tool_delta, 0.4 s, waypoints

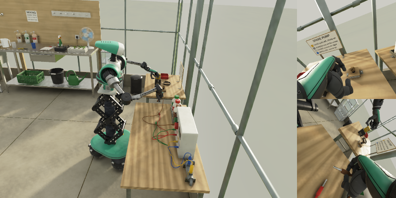R 159 988 1892, 26 97 -1, -8 3 100, 2, tips 18 36 105, 18 59 106, 6 45 63, -10 43 56, -22 41 51. L 129 907 2317, 27 93 -27, -95 20 -25, 14, tips 18 -26 106, 17 -67 108, 7 -43 74, -10 -40 66, -22 -39 59. Base. Camera 1111, 2 45 89, 100 -5 0

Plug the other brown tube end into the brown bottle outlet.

R416423461503453505498t502513493i503487492m500500500r500500500l501499500 L500500500t500500500i500500500m500500500r500500500l500500500 B500500500
